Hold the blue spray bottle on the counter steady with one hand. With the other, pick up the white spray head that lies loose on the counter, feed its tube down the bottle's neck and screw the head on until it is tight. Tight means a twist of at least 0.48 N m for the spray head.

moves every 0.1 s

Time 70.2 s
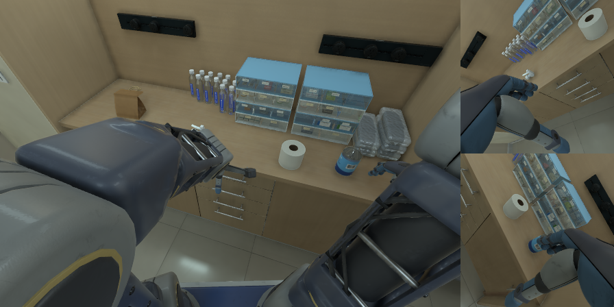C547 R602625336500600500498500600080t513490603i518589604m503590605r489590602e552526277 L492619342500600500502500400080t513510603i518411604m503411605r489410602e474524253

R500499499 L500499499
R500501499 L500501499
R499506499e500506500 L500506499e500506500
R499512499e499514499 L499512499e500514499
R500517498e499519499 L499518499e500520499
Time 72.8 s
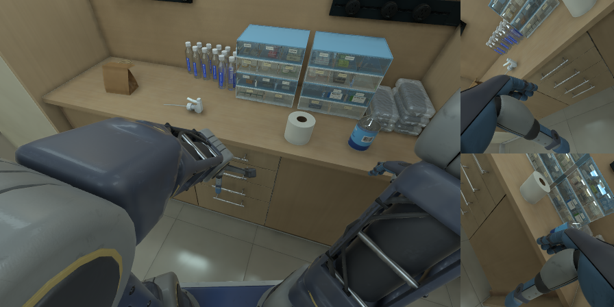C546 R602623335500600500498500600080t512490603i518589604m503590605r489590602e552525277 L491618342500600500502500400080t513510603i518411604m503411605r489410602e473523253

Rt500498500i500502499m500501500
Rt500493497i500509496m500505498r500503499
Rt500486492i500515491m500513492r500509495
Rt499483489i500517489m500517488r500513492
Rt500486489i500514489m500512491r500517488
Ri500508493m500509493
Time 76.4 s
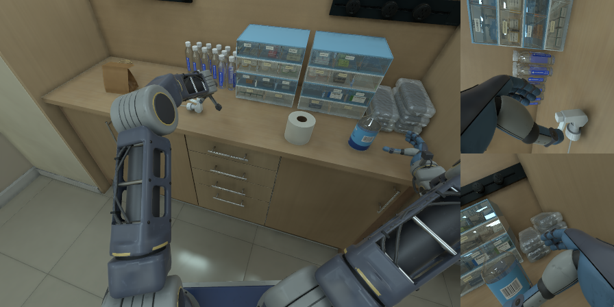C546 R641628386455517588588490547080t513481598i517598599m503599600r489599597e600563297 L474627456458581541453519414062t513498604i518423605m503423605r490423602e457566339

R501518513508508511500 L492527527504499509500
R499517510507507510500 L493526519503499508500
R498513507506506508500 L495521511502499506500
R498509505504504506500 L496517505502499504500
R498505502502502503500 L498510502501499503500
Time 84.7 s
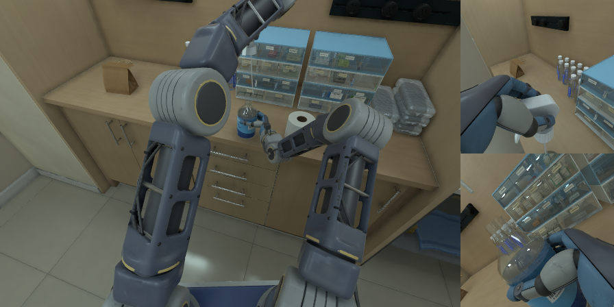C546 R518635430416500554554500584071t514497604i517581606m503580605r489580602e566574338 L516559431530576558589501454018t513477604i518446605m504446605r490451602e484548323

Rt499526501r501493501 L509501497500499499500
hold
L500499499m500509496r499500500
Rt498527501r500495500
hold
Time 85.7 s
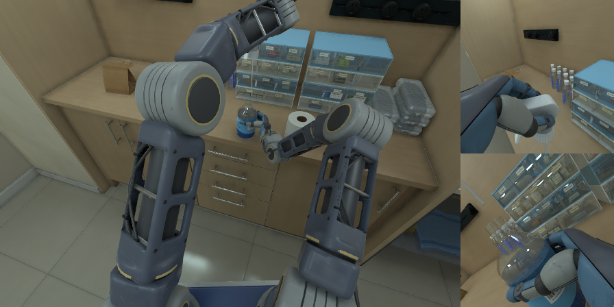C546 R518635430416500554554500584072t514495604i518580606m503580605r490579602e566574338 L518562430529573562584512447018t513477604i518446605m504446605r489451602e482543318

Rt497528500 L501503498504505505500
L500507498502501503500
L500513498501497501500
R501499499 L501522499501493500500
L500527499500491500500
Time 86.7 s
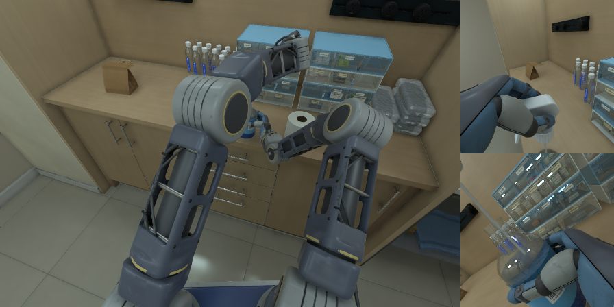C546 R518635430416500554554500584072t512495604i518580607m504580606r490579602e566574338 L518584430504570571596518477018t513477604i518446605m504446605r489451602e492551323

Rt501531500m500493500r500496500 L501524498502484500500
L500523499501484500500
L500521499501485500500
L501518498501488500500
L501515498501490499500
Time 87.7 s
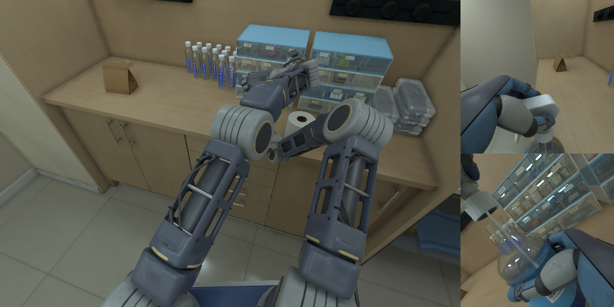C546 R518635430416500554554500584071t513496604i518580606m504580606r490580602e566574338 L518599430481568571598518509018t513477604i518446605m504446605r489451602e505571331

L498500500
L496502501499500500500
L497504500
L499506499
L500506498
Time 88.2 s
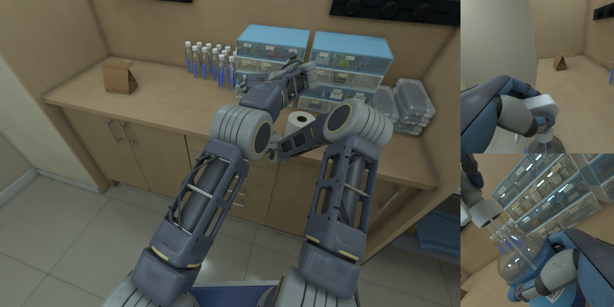C546 R518635430416500554554500584071t513496604i518580606m504580606r490580602e566574338 L517601430481569570598518509018t513477604i518446605m504446605r489451602e505571332

L499504499
L499502499
L500503499
hold
hold
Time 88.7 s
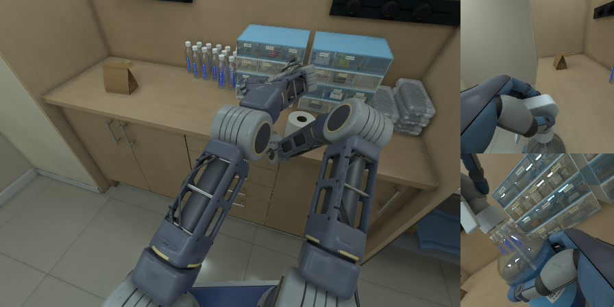C546 R518635430416500554554500584071t513496604i518580606m504580606r490580602e566574338 L517603430481569570598518509018t513477604i518446605m504446605r489451602e505572332

hold
L499501498
L499504498
L499504499
L500503499
L499502499500501500500
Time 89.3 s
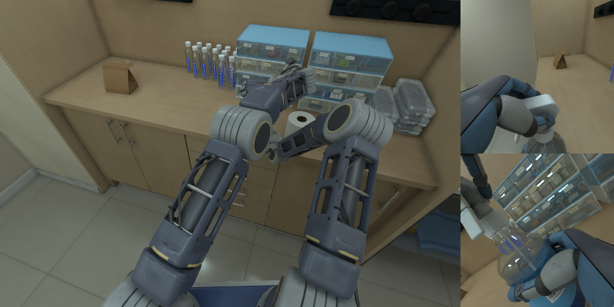C546 R518635430416500554554500584071t513496604i518580606m504580606r490580602e566574338 L517605430481569570598518509018t513477604i518446605m504446605r489451602e505572332

L500501499500504499500i499516494r501503499e492493500
L499501499500507499500e488485498
L499501499500510500500
L499500499500514500500
L499500499500516500500
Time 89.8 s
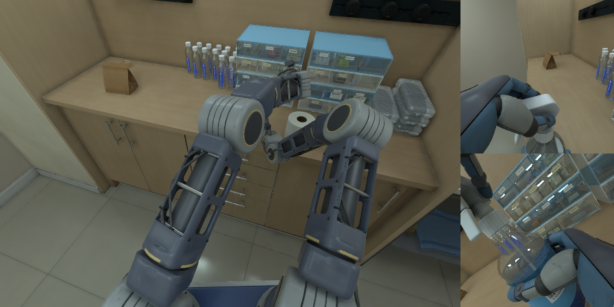C546 R518635430416500554554500584071t513497604i518581606m504580606r489580602e566575338 L517605430492568573598517494018t514477604i517446605m504447605r490454601e499563329

L499501498500514500500
L499501498500511500500
hold
L500500499499502500500t499476491
hold
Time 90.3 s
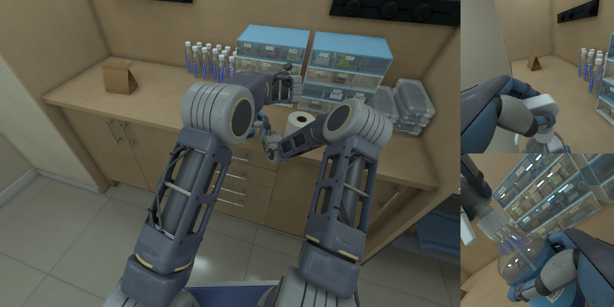C546 R518635430416500554554500584071t513497604i518581606m504581606r490580602e566575338 L517605430504568573596518479018t514477604i517446605m504447605r490454601e494556326

hold
Lt499482494i500512496m500506498
L500500499t500494498i500504499m500502499
L500499499498500500500t500501500i500499500m500499500r500499500
L500496499496499500500t500503500i500497500m500497500r500496500
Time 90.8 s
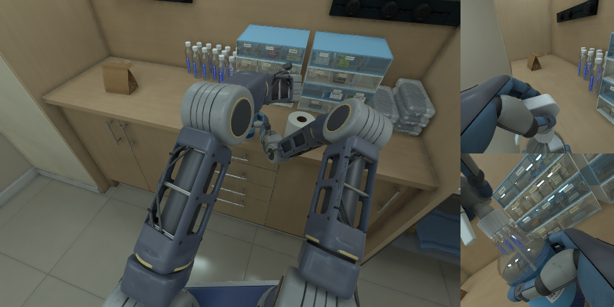C546 R518635430416500554554500584071t513497604i518581606m504581606r490580602e566575338 L517605430504569572596518478020t514479604i518445605m504446605r490454601e494556326

L500490499493499501500t500504500i500495500m500495500r500495500
L500482499491498502500t499516500i500483500m500486500r499478501
L499476499489498503500t499525500i500473500m500477501r499466500
L500476498488498503500t499527499i500473499m500472501r501461499
L500477498487498503500m500479499r501477499
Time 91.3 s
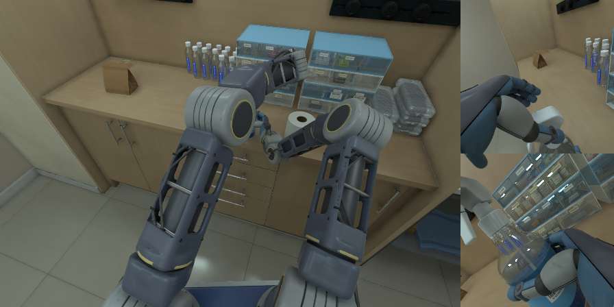C546 R518635430416500554554500584071t514497605i518581606m504581606r489580602e566574338 L517597430499581558596517478070t513503605i518417606m503422606r489418603e496559328

L500479498488498503500m500489499r501492499
L500487498492499502500m500496499
hold
hold
hold
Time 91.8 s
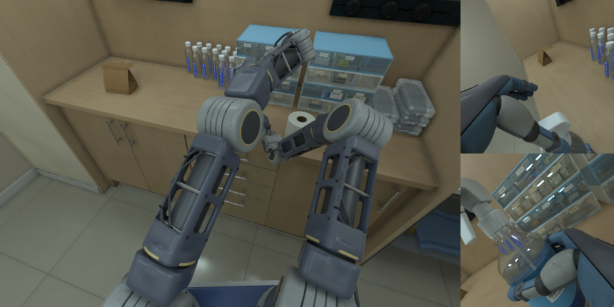C546 R518635430416500554554500584071t514497605i518581606m504581606r489580602e566574338 L517592429495588548596517478080t513511603i518411604m503411605r490410602e499566331

L499498499t500499500
Lr500501501
Li501500500r500518501
Rt498528500i500486501 Li502500500m501500500r500545489
Lm502500500r501552463
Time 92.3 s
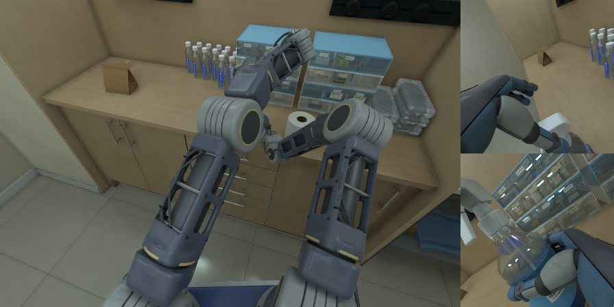C546 R518635430416500554554500584071t513497605i518581606m504581606r489580602e566574338 L517591429495588548596517478080t513510603i519411604m504411605r489433602e499566331

Lr502534456
Lr501511467
Lr501501489
Lr500500495
hold
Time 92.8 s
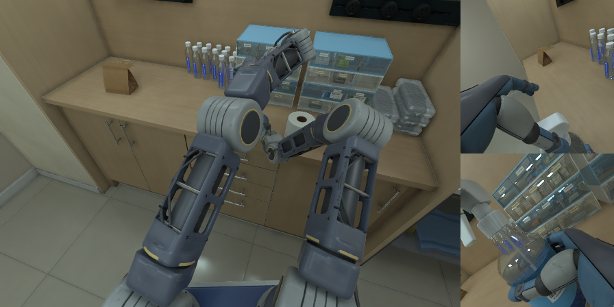C546 R518635430416500554554500584071t512497604i518581606m504581606r489580602e566574338 L517591429495588548596517478080t513510603i519413605m505411605r492467557e499566331

hold
Rt501529500
hold
hold
Rt502541496i499479501m500487499r500493501 L498502499497502491500t500483501i500512500m500512500
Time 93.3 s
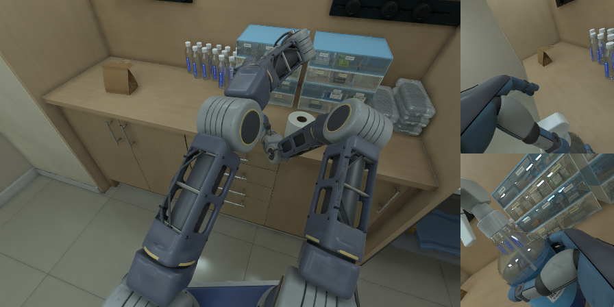C546 R518635430416500554554500584071t513497604i518581606m504581606r489580602e566574338 L517591429495588548596517478080t513510603i519413605m505411605r491467555e499566331

Rt502545494i499476500m500486499 L497504500495504483500
Rt502546494 L497501500496505487500t500485501i500510500m500512500
Ri499475500 L499501499497505495500i501510500m500512500
Rm500485499 L500509498t500494500i501505500m500510500
L500518499500501500500t500496500i500504500m500505500
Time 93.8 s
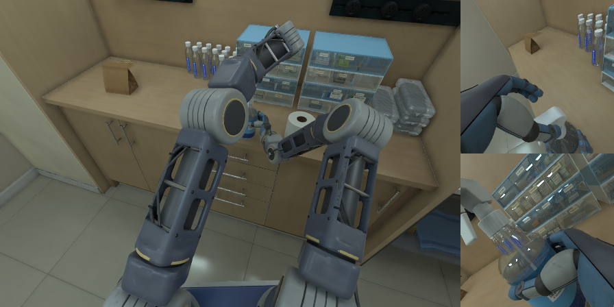C546 R518635430416500554554500584070t513498605i517581606m503581606r489580602e566574338 L517595429513590542596500470048t513491605i520430606m505430605r491467555e492561331

L500518499t500496500
L499513499t501484498i499508500m500507499r500499499
L499506498t500495500i500503500m500503500r501500500
Lt500504500i500500499m500500501
L500499499i500498500m500497501r500500501
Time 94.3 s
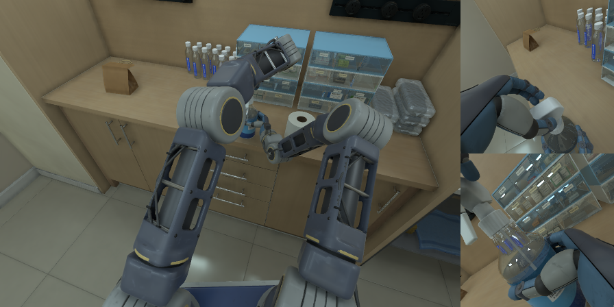C546 R518635430416500554554500584070t513498605i517581606m503581606r489580602e566574338 L517601429513590542595500470036t513483604i520434605m505434605r492466555e491560331

Lm500498500
hold
Lt500494500i500505500m500506500
L499501501500502500500t500494500m500505500
L499502502499503500500i500506500m500505500
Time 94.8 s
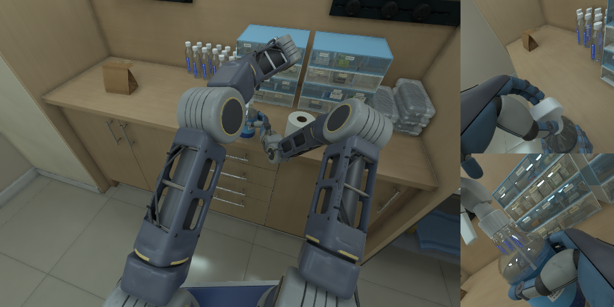C546 R518635430416500554554500584070t513498605i517581606m503581606r489580602e566574338 L517601430514590542595500469035t513485604i520437606m505437606r491466556e491561331

L500501501499503500500t500496500i500506500m500506500
L500499500499504501500t500496500i500506500e495502503
L498498500499506501500i500506500m500506500
L497499500498509501500t500496500i500506500m500506500
L498498500496514502500t500496500i500506500m500506500
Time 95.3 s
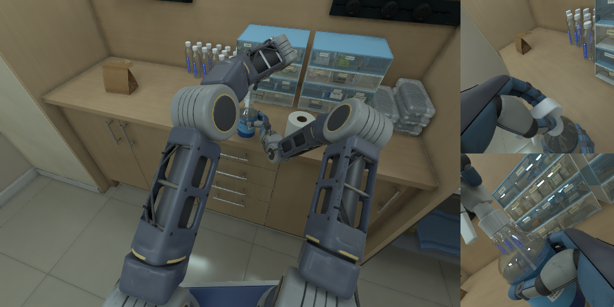C546 R518635430416500554554500584070t513498605i517581606m503581606r489580602e566574338 L517602430517591538591500459023t513480604i520445606m505445606r491466556e487560332

L499499501495519503500t500501500i500501500m500506500
L500499501494527504500i500500499m500506499
L500499501493534506500t499494499i500505499m500502499
L500499502493538508500t499484497i499509498m500503498r500500498
Rt500545494i500475500 L501499502493540509500t500477494i499512497m500506497
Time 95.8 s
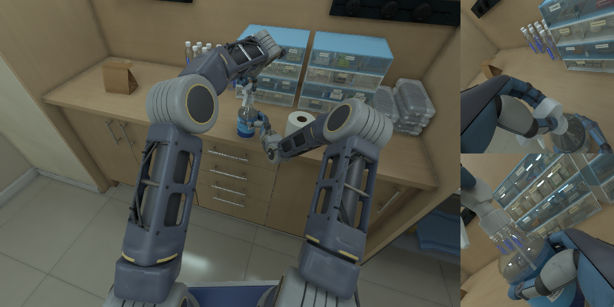C546 R518635430416500554554500584070t514498605i517581606m503581606r489580602e566574338 L517602431521596516558501418021t514481605i520446606m505449605r491466555e477556332

L501499501495540510500t500477493i498513496m499508496r500500497
L502499500497540511500i498514496m499509496e479510510
L502499500499541512500t501478493r500500498
L501499499500541512500r500500498
L502499498502540512500
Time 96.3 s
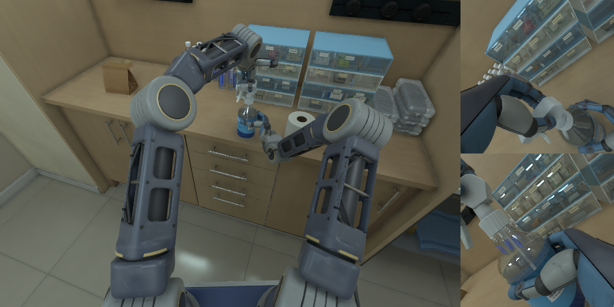C546 R518635430416500554554500584070t514498605i517581606m503581606r489580602e566574338 L517602431507600500493501400019t513479605i520446606m505449606r491466552e467561336

L502499498504540512500r500500498
L501500498506540511500
L501500497507541510500r500499498
Rt499545494 L501500496509541510500e488518510
L500500496510540508500
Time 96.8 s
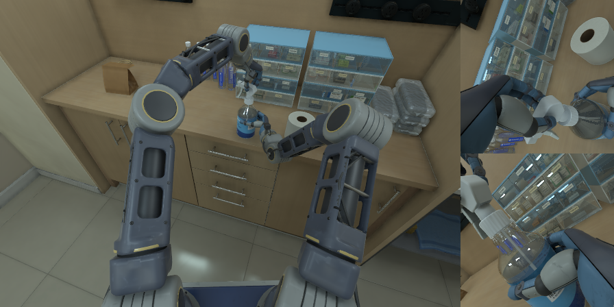C546 R518635430416500554554500584070t514498605i518581606m503581606r489580602e566574338 L518602431490599512427501432019t513479605i520446606m505449606r491465549e460569341

L499500496511540506500r500499498
L498500496512540505500
L498500496513540503500
L497500497513539501500
L497500498511532500500
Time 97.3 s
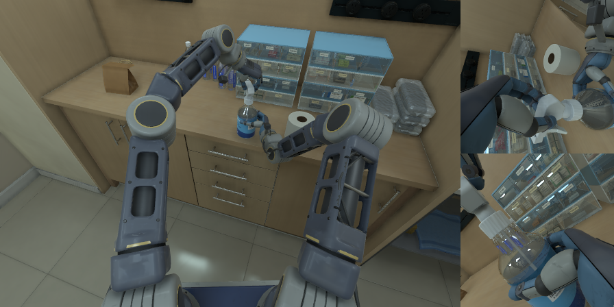C546 R518635430416500554554500584070t513498605i518581606m503581606r489580602e566574338 L518602430501593538400501500018t514479605i520446606m505449606r491464547e457578345

L499500498508524499500
L500500498505513500500
L500500499502504500500
hold
hold
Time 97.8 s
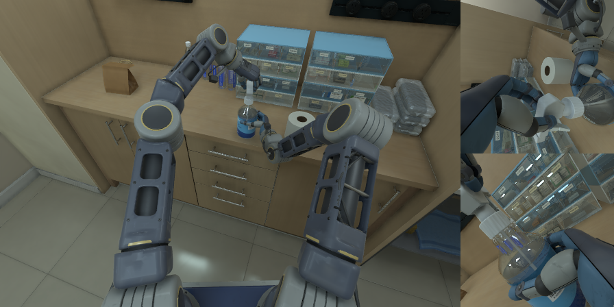C546 R518635430416500554554500584070t513498605i518581606m503581606r489580602e566574338 L518602430514589544404501529018t514479605i520446606m505449606r491464547e459582347

L499499499499495501500t499484496i498510497m500507497
L499499500497490501500t500494499i499504499m500503499
L500499500497488501500t500501500i500499500m500499500
L500498500497488501500t501503500i500496500m500497500
L500492499497489501500t501505500i500494500m500495500
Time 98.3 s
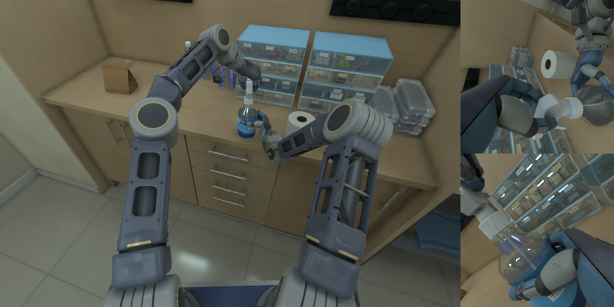C546 R518635430416500554554500584070t512498605i518580606m503581606r489580602e566574338 L517602430506591541401500513022t514481605i520445606m505447606r491464547e457579346

L500486499497489500500t500511499i500487499m500485499r500501504e504494498
L501484499496486500500t499506499i500490499m500486498
L501485500494481500500t499502500i500495499m500492499r500501505
L502489500492472498500t499499500m500499500r500501505
Rt502544494i499474500 L502495501489464497500
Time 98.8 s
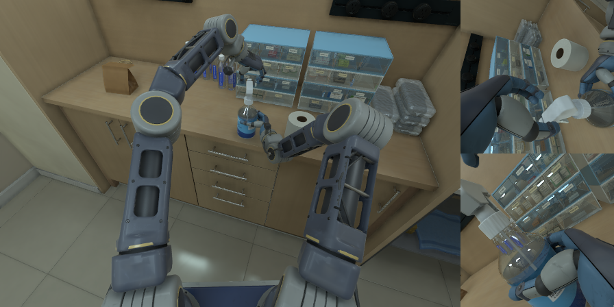C546 R518635430416500554554500584070t512498605i518580606m503581606r489580602e566574338 L518596430494595532402501479042t513488604i520434605m505433605r492466553e460573343

L500498501488459495500
L501498501489458493500m500501500r500500501
L499499501490458492500
L499499500492458490500e508489494
L499499500494458489500
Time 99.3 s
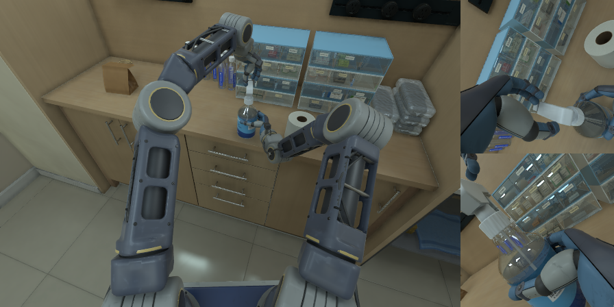C546 R518635430416500554554500584070t513498605i517580606m503581606r489580602e566574338 L517596431493600505445500416041t513488604i520434605m505434605r492466555e465564339

L498499500495458488500
L499498499497458487500
L498499498499458487500
L498499498501458488500
L498499498503458488500e516493493
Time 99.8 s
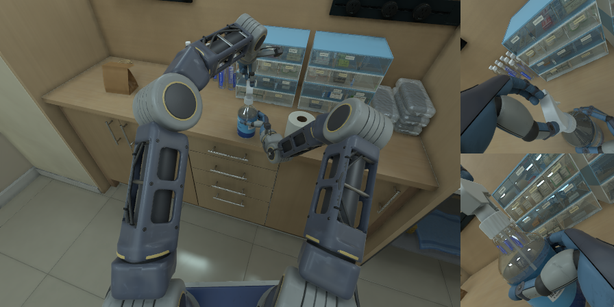C546 R518635430416500554554500584070t513498605i517580606m503581606r489580602e566574338 L517596431514599503521500402040t513488604i520434605m505434605r492466555e472557333

L499499497505458489500
L499500496506458490500
L501499496508458491500
L501500496509459492500
L501500496510461494500
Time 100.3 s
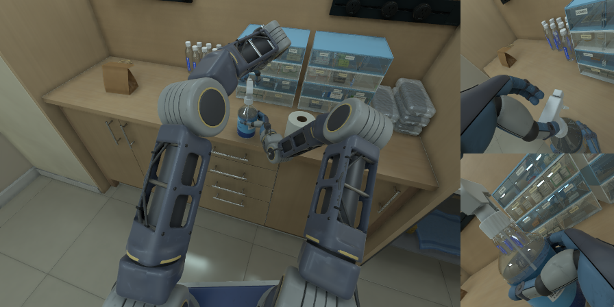C546 R518635430416500554554500584070t513498605i517580606m503581606r489580602e566574338 L517595430520593531584500445040t513488604i520434605m505434605r492466555e485558331

L501501497510464496500
L502507497508471497500
L502514497506479498500
L500514498504487500500
L500512499502493500500
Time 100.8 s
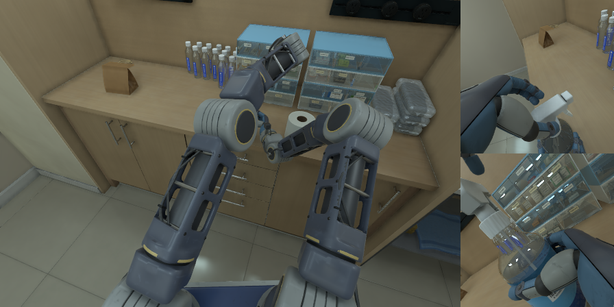C546 R518635430416500554554500584070t513498605i517580606m503581606r489580602e566574338 L517600430505587549600500491040t513488604i520434605m505434605r492466555e498569334

L500506499
hold
L499499499
hold
Lt500495500i500505500m500505500
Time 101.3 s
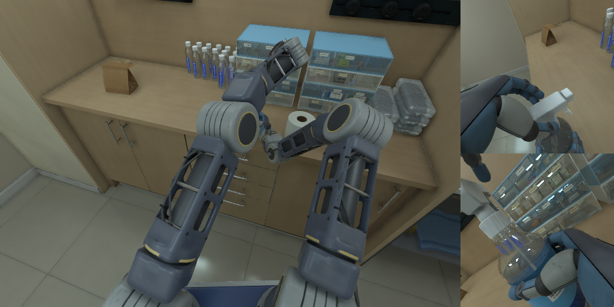C546 R518635430416500554554500584070t513498605i517580606m503581606r489580602e566574338 L517602430504587550600500493040t513488604i520434605m505434605r492466555e498570334

L499499499500501500500
L499499499499503500500m500505500
L499499499499505500500t499496500i500504500m500505500
L499498499498507500500t499496500i500504500m500505500e489491500
L498498499497511501500t500496500i500504500m500505500
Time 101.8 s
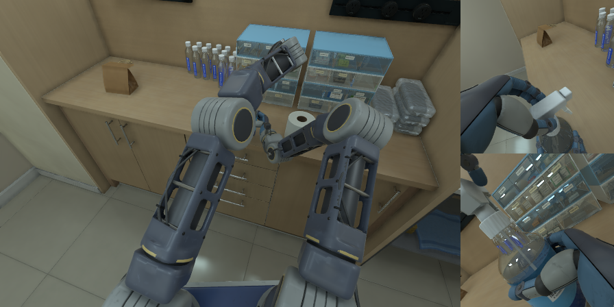C546 R518635430416500554554500584070t513498605i517580606m503581606r489580602e566574338 L517602430507588548599500486027t512481604i520441605m505442605r492466555e495567334

L497499500496515501500t500496500i500504500m500505500
L498498501494524502500t500496500i500504500m500505500
L498498501492531503500t500501500i500499500m500505500
L498499501491536505500t500495499i500502500m500501499
L500499502491539507500t500487497i499505499m500503498r500500498
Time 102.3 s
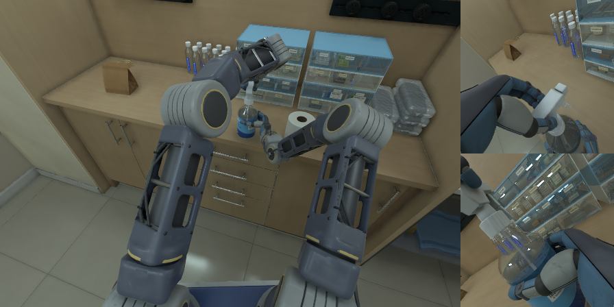C546 R518635430416500554554500584070t513498605i517581606m503581606r489580602e566574338 L517602431520593529581500442022t514480605i520443605m505448606r492466555e483557331

L500499502492541508500t500479494i499510498m500506497e471499505
L501498502493541509500t500479494i499510497m500508497r500500497
L501498501495541510500i499512496m499509496
L502499501496541511500r500500498
L501499500498541512500t500480493i498511497r500500498
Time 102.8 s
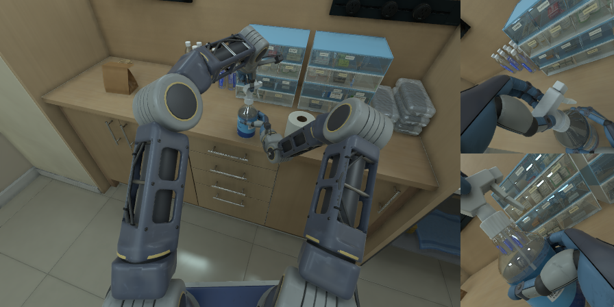C546 R518635430416500554554500584070t514498605i517581606m503581606r489580602e566574338 L517602431514599503518500402019t513478605i520444605m505448605r492466552e470559335

L501499499500541512500r500500498
L502499499502541512500e485516511
L502499498504541512500i499511497r500499498
L501499497506540511500
L501500497508540511500
